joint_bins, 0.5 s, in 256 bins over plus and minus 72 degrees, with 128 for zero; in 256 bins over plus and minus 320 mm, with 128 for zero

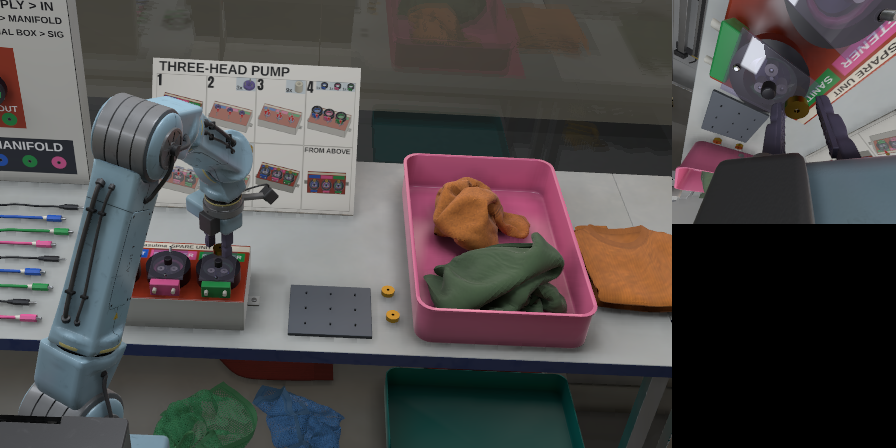R joints 31 22 11 111 -20 55 -169, 476 -171 118, -1 0 -100, 67 74 -1, 32. Torso joints 471. Camera -809 -322 1177, 79 -3 -61, 1 -100 5

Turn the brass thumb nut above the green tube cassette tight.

128 128 128 128 129 127 127 1 128
